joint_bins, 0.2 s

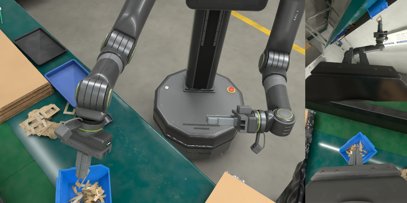R joints 54 28 59 14 -85 21, 761 -409 131, 49 -19 -85, -39 -92 -2, 0. L joints 29 -6 72 85 -81 58, 554 -70 86, 0 -100 0, 74 0 67, 20. Torso joints 606. Camera 1075 -225 814, -62 -2 -78, -5 100 1

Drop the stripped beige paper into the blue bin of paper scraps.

127 126 115 124 141 121 7 128 128 128 128 128 128 47 128
